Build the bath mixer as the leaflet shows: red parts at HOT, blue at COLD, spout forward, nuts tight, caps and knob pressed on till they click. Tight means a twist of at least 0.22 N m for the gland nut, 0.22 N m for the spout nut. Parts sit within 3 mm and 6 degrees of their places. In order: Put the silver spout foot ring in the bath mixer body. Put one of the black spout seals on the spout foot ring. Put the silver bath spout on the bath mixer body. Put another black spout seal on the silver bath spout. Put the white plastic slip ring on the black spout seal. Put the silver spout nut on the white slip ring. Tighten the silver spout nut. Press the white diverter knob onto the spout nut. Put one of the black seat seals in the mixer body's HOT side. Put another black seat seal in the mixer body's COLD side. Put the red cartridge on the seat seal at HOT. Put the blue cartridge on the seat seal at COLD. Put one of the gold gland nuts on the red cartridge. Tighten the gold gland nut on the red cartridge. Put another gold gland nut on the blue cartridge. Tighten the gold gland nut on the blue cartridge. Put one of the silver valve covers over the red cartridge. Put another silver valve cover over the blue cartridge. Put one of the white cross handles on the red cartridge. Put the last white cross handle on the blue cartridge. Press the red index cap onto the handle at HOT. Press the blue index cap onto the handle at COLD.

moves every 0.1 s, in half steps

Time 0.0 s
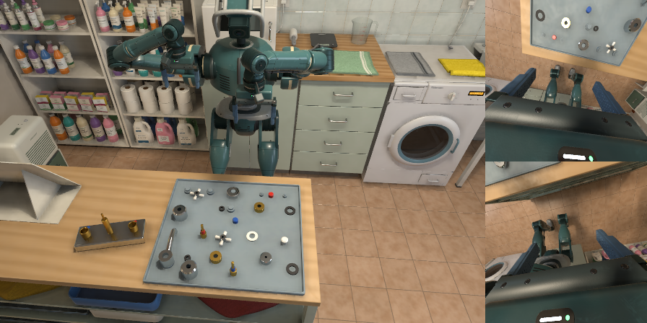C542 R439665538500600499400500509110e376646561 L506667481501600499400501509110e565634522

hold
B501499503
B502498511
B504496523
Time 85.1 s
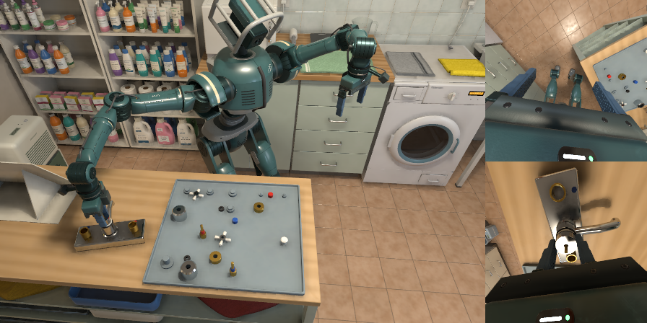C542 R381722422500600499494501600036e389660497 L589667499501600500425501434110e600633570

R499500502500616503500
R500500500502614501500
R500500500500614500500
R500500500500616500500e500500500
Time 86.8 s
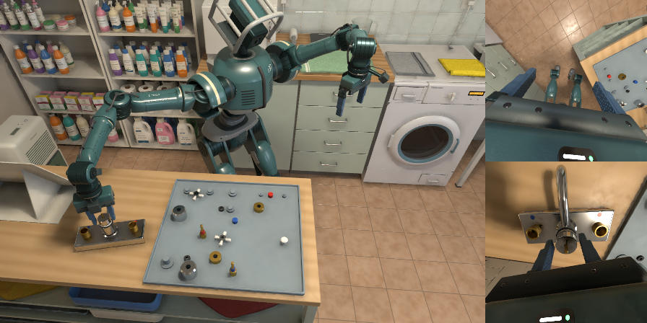C542 R381722422500600499595501532048e389658497 L589667499501600500425501434110e600633570

R500500500502388501500
R500500500502386501500
R500500500500384500500
R500500500501384498500
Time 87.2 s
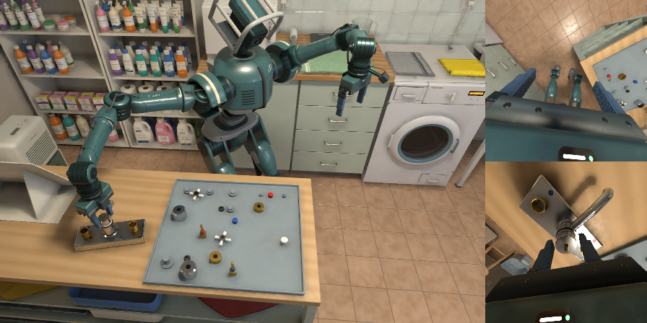C542 R381722422499600499529501596048e389659497 L589667499501600500425501434110e600633570

R500500500501384498500
R500500500500384500500
R500500500500384500500
R500500500500386500500
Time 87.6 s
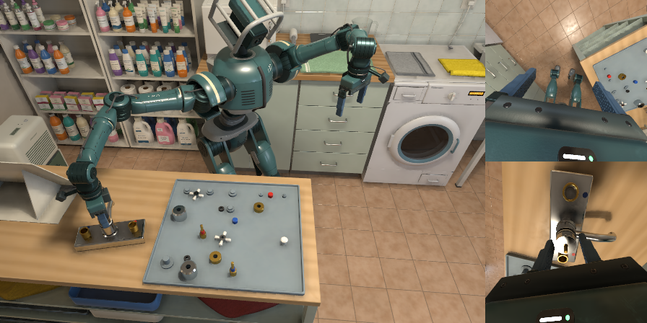C542 R381722422499600499445500583048e388660497 L589667499501600500425501434110e600633570

R500502500502386501500
R500500500502386501500
R500500500501386498500
R500500500501384498500
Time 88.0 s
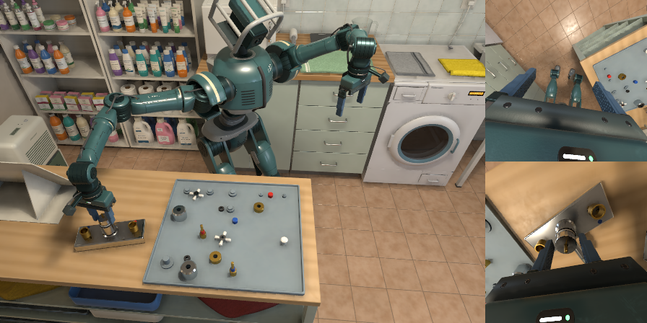C542 R381722422499600499401499512048e388661497 L589667499501600500425501434110e600633570

R500500500502384501500
R500500500502384501500e499510502
R500500500500384500500
R500500500500386500500
